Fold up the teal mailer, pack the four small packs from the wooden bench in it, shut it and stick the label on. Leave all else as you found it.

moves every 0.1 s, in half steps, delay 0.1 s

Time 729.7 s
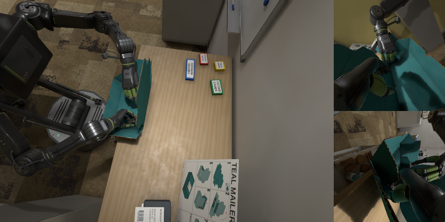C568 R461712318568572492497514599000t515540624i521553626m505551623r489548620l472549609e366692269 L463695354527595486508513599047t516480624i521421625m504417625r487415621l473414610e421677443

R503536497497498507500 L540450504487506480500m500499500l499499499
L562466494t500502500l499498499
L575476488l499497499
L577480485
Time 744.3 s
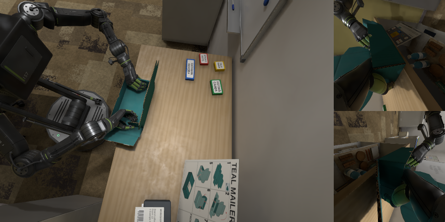C568 R460711318574567491497516599023t515528624i521568625m505563625r488562621l472565610e364693268 L471717375572569491512500599010t514466624i521444624m504439625r488443621l473442609e406692468

R459464509i500511500m499517500l501516500 Lr500499500
R453456508500502502500t500498500i500499500m499504500r500504500l501504499 Lt501499500i500498501
R465442498504504507500t500492500i500506500m500508500r500509500l501509499
R485426487510506518500l500507500e512454487 Lt501500500
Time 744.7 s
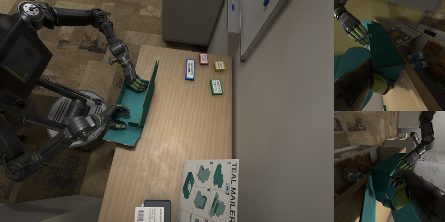C568 R450701319573568491498515599046t515516624i521577626m504577625r487577622l473579610e361689263 L471717375572569491512500599011t515467624i521444625m504438625r488442621l473442609e406692468

R504404471526512543500m500507500
R516394451540518563500l500503500
R514428431545510558500 L510536510
R509472410546498539500 L510532510
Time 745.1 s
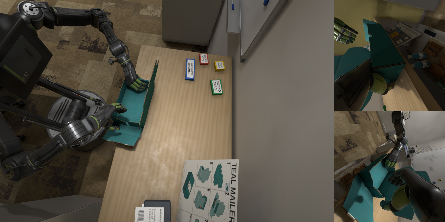C568 R450682309542591507505490599060t515509624i521584625m504584625r487584622l472587610e370676265 L471717375572569491513500599012t515467624i521444625m504438625r488442621l473442609e406692468

R505502401540492522500 L510530510
R504514399532492513500 L510528510
R504520405529492510500 L508526510i500498500
R502534424524492505500
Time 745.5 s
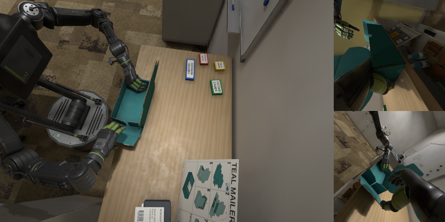C568 R450683288529589536502462593060t515509624i521584625m504584625r487584622l472587610e373673267 L471717375572569491512500599012t515467624i521443625m504438625r488442621l473442609e406692468

R500548445519494502500 L508526510
R500562461513496501500
R501566475508498500500 L508526510
R502542489 Lt500499500
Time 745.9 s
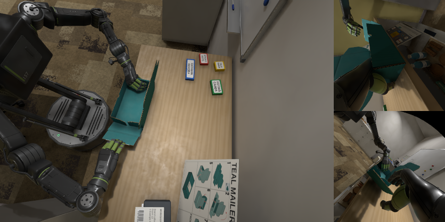C568 R449695279527583548498451587060t515509624i521584625m504584625r487584622l472587610e378670272 L471717375572569491513500599013t515467624i521441625m504438625r488442621l473442609e406692468

hold
hold
hold
L508520508t500494498i500503499m500501499
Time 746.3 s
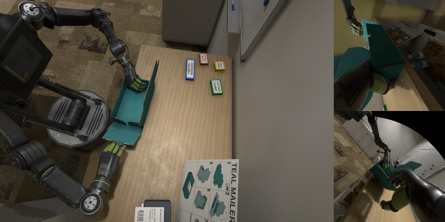C568 R449697279527584548498451587060t515509624i521584625m504584625r487584622l472587610e378670272 L471717375572568491513500599012t515467624i521441625m504438625r488442621l473442609e406692468

L508512508t501484494i500508497m500504498r500502499
R500500502 L508504508t503471487i499515494m500508497r500504499
L506496509t505463480i499520491m500510496r501505498
L503490505t505465481m500507497r501506498
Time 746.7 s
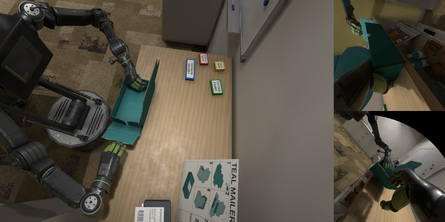C568 R450697278527584547499451587060t515509624i521584625m504584625r487584622l472587610e378670272 L472717376573568492512499599004t515462623i519443624m504442623r487442621l473442609e406692468

L501488504i501521490m501507497r501507497l500501500
L498490502t506465480i503522490r500505498
Li503522490
hold
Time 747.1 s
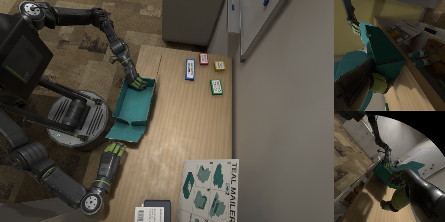C568 R450697278527584547499451587060t515509624i521584625m504584625r487584622l472587610e378671271 L472715376574567491513499599004t516462623i521444624m505443623r487443621l473443609e406691469

hold
hold
hold
hold
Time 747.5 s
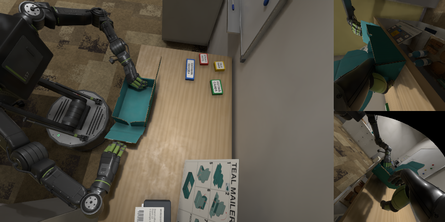C568 R450697278527584547499451587060t515509624i521584625m504584625r487584622l472587610e378671271 L472715376574567491513499599004t516462623i520444625m505443623r487443621l473443609e406691469

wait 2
L495496503
hold
L496496501
hold
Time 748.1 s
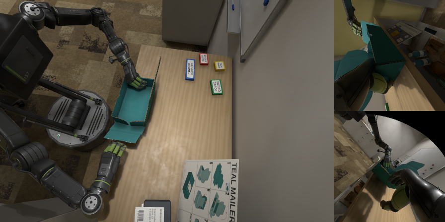C568 R450697278527584547499451587060t515509624i521584625m504584625r487584622l472587610e378671271 L472715376574567491513499599004t516462623i520444625m505443623r487443621l473443609e406691469

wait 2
L498506502
L498516502t504466481r501505498
L498526502
L497534503
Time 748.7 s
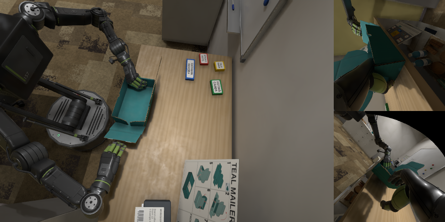C568 R450697278527584547499451587060t515509624i521584625m504584625r487584622l472587610e378671271 L472716376574567491513500599004t516462623i520444624m505443623r487443621l473443609e405692469

L497540503
L497544503t504472487i500516494m500505498r500503499
Lt501490496i500505498m500502499r500501500
Lt500501500i500499500m500499500r500499500l500499500
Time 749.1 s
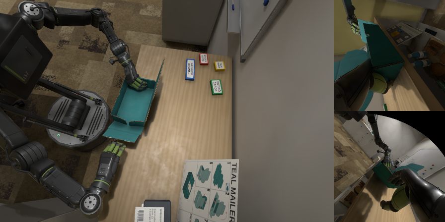C568 R449697278527584547499451587060t515509624i521584625m504584625r487584622l472587610e378670272 L472717376573568490512501599004t515462623i520443625m505443623r488443621l473443609e406692469

Lt501502500i500498500m500498500r500499499l500498500
Li500498500
Lr500499500
Lm500502500
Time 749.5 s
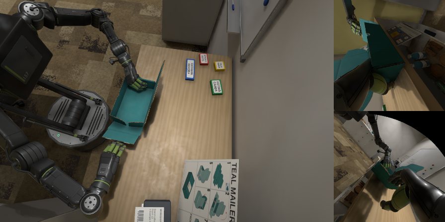C568 R449697278527584547499451587060t515509624i521584625m504584625r487584622l472587610e378670272 L472717375572569491513501599008t515465623i520443624m505441623r488442621l473441609e406692468

Lt500498500i500498501
Li501497501m499497501r500502501
Lt501494499i501500501m499498501
Lt501491498i501501500
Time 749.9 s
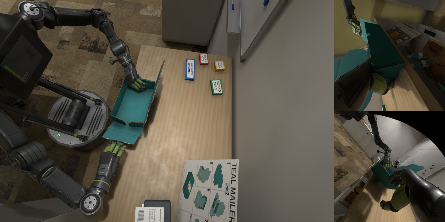C568 R449697278527584547499451587060t515509624i521584625m504584625r487584622l472587610e378670272 L472717375572569491512501599008t515464624i520443624m504440624r487442622l472441609e406692468

Lt501494498i501500500r500502499
Lt500496499i501499500m500499500
R500496502 Lt500499499i501498500
R494480499498506500500 Lt500501500i501497501r500501500
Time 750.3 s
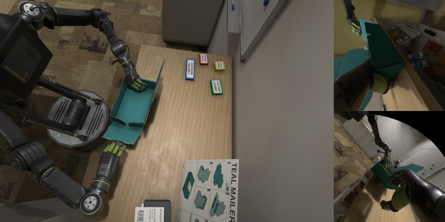C568 R449697278527584547499451587060t515509624i521584625m504584625r487584622l472587610e378670272 L472717375572569491512501599009t515464624i520443624m504439625r487442622l472441609e406692468

R483464498496510501500
R477458497496512501500 Lt500496499i501499501
R482458502496514501500 Lt501491498i501501500m500501500r500502499
R490460521492514502500e461508470
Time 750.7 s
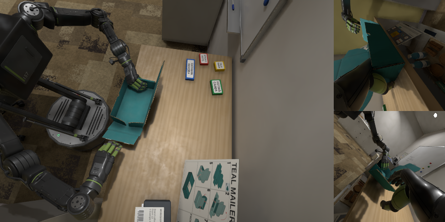C568 R445689277530586542507454589060t515509624i521584625m504584625r487584622l472587610e368677264 L472717375572569491512501599009t515464623i520443624m504439625r487442622l472441609e406692468

R498464548491512504500 Lt501493498
R511470577489512506500 Lt500496499i500499501
R524476601489512506500 Lt500498499m500499500
R531482614491510504500 Lt500499500i501498501r500501500
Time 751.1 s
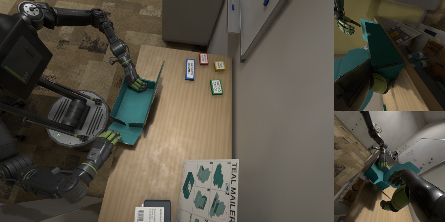C568 R446683289530590533516462591060t515509624i521584625m504584625r487584622l472587610e364678261 L472717375572569491512501599008t515464624i520443624m504439625r487442622l472441609e406692468

R532488616491510504500 Lt500499500i501497501
R529498610488512509500 Lt501500500m500499500
R525508605486512511500e535488527 Lt500501500i501496501
R524524601486512511500 L498534509
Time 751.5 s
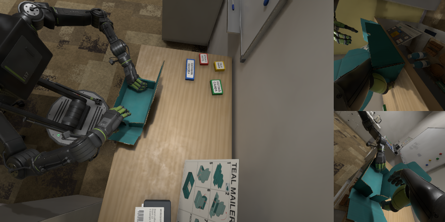C568 R452682313527594522526471592060t515509624i521584625m504584625r487584622l472587610e371678267 L472717375572569491512501599010t515465624i520443624m504438625r487442622l472441609e406692468

R521536596484510512500 L498528509t500499500
R519546578484508512500 L498520509t500496499i501499501m500501500
R517554558486508509500 L497512507t500493498
R514570538485506507500 L497504505t500495498
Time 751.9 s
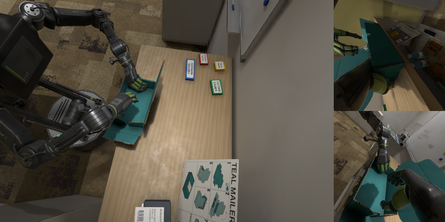C568 R457691332519598508535485593060t515509624i521584625m504584625r487584622l472587610e379677275 L472717375572569491512500599009t515465624i521442624m504438625r487442622l472441609e406692468

R510582526487504507500 L495496505t500497499m500501500r501502499l500501500
R506580517491502506500 L497490503t500499500
R502570508495500503500 L497486503
R498554502 L498488500t500499500i500499500m500499500r500502499
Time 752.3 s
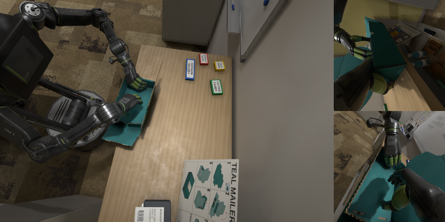C568 R459709337514599499538495592060t515509624i521584625m504584625r487584622l472587610e382682280 L472716376573568491512500599010t515466624i521442625m504439625r488442622l472442609e406692469

R496540501 L498494498
R496530499 Lt500499500
R498524498 Li500499500r500501500
R498520498
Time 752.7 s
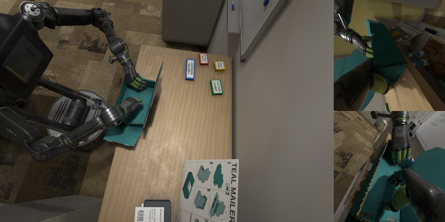C568 R459717337514599499538496592061t515508624i521584625m504584625r487584622l472587610e380686281 L472715376574567491513500599013t515467624i521441625m504438625r488442622l473442609e406692469

R498526498t500501501
R499526496 Lr500501499
Rt501503501e495506497
hold
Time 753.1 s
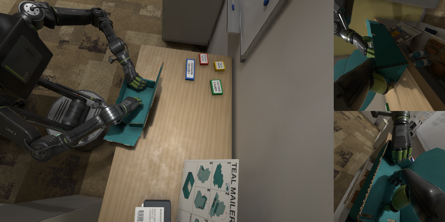C568 R459717337514599497538497592062t514507624i521584625m504584625r487584622l472587610e381686282 L471715376574567491513500599013t515467624i521440625m504438625r487442622l473442609e406692469

Rt501504501
hold
Rt501504501 Lt500499499
L501500496
Rt501504500 L503502495
Lt501495499i500501500m500501500
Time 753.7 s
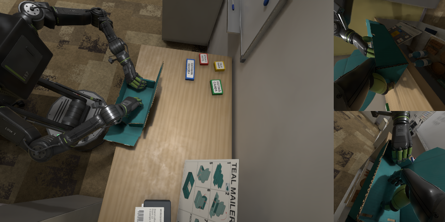C568 R459717337514599497538498592061t514508625i521584625m504584625r487584622l472587610e381685281 L471715376574567491513500599014t515468624i521440625m504438625r487443621l473442609e406692469

Rt502505500 Lt501494499
Lt501493499i500502500
Li500502499
L505500495500502500500l500499500
L513500495500506500500t500497499i500499500r500498500l500497500
